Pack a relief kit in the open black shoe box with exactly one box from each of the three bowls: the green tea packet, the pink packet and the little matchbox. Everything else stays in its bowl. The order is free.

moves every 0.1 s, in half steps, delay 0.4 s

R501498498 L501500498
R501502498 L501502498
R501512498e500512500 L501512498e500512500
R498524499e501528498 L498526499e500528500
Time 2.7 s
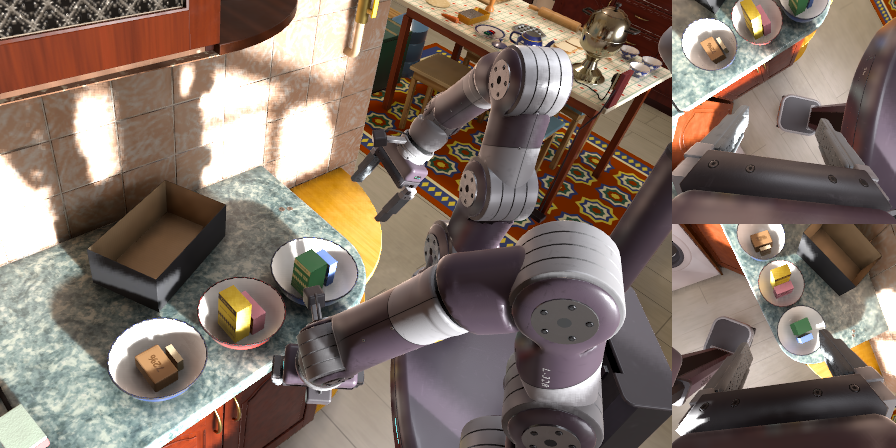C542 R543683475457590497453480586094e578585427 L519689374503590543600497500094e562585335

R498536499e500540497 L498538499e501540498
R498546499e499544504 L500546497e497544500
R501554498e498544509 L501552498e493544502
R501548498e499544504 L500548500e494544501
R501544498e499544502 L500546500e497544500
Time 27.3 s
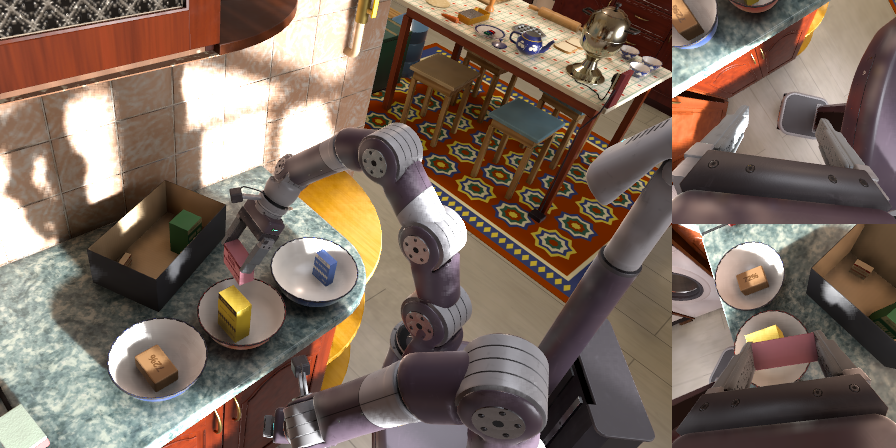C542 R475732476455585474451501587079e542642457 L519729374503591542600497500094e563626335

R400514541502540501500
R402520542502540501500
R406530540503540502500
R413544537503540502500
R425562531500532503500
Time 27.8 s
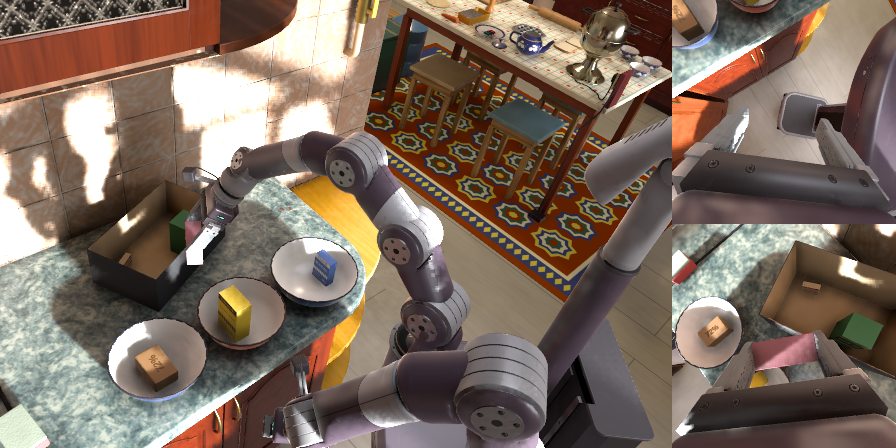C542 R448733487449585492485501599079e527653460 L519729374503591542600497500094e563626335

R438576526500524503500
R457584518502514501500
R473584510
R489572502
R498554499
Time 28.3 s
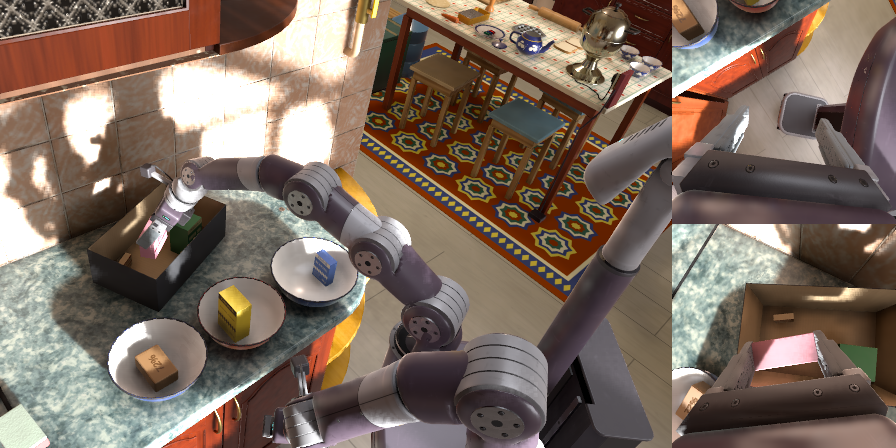C542 R424745496449585508517501598079e512679462 L519729374503591542600497500094e563626335

R501538498
R503526500
R503514500
R502508497502500501515
hold
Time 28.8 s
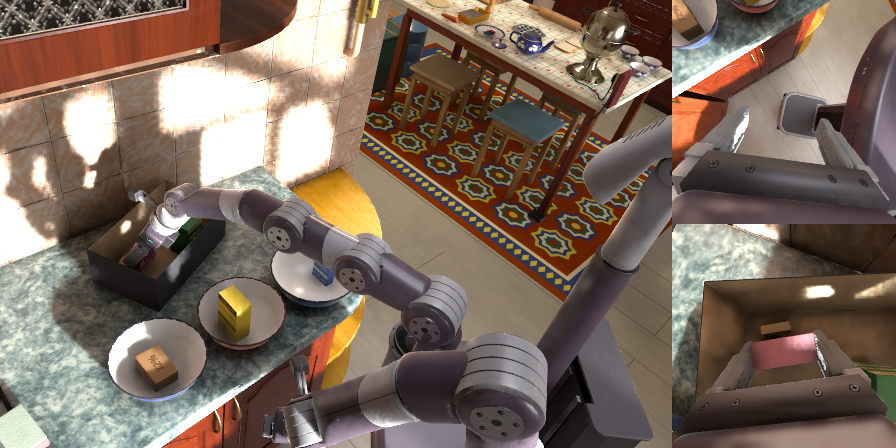C542 R418764499449585511522500598079e508697463 L519729374503591542600497500094e563626335

hold
hold
R504496498
hold
hold
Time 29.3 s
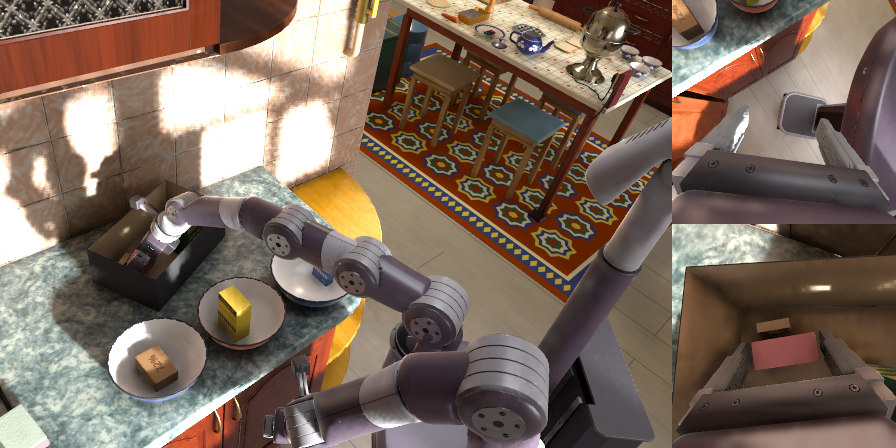C542 R418768499448585512522500598094e508699463 L519729374503591542600497500094e563626335

hold
hold
hold
hold
hold
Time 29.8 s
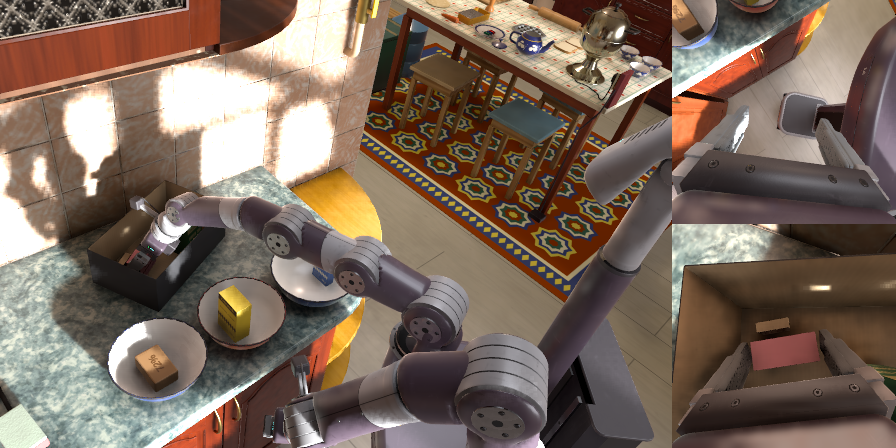C542 R418768499448585512522500598094e508698463 L519729374503591542600497500094e563626335

R504496495
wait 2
R503496500
R503494500
R504478498
R506458495
R517436490
R528420486
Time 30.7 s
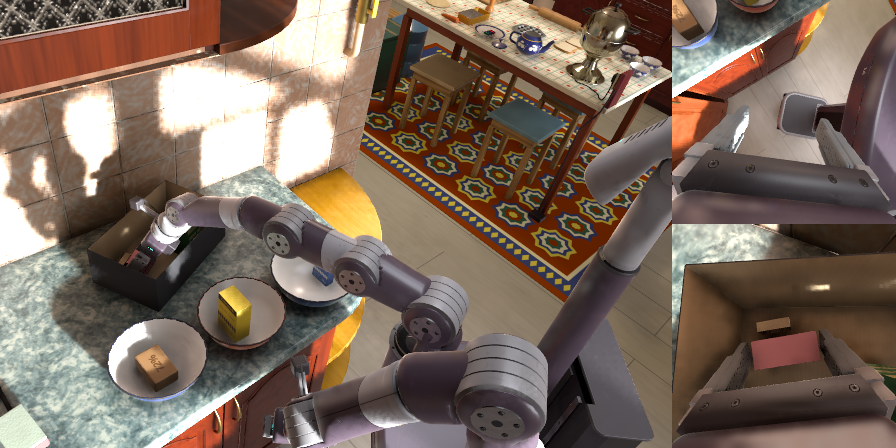C542 R419768499448585512522500598094e508698463 L519729374503591542600497500094e563626335

R537410480
R544410478
R548412476
R547418477
R540434480
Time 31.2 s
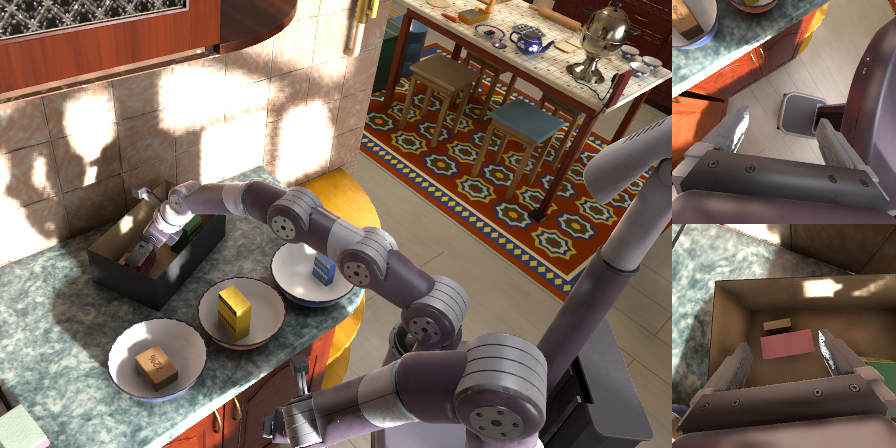C542 R422754497448585512522499598094e512678461 L519729374503591542600497500094e563626335

R529452484
R517476490
hold
R501498498
hold
